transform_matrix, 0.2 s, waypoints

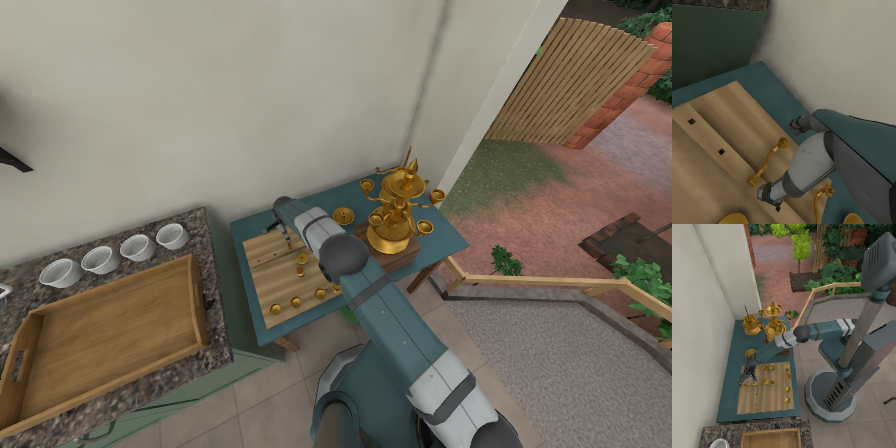R 228 695 101, -10 -21 -97, 31 92 -23, 96, tips 15 4 124, 23 119 118, 4 121 123. Base. Head 40 56. Camera -6 220 895, 43 36 -83, 64 -77 0
matrix: -0.947 0.306 -0.101 0.228 0.321 0.923 -0.213 0.695 0.028 -0.234 -0.972 0.101; gripper: 0.096; thumb: 0.015 0.004 0.124; index: 0.023 0.119 0.118; middle: 0.004 0.121 0.123
base: 0.000 0.000 0.000
head: 0.698 0.979

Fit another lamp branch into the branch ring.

matrix: -0.947 0.307 -0.100 0.227 0.321 0.924 -0.208 0.696 0.028 -0.229 -0.973 0.084
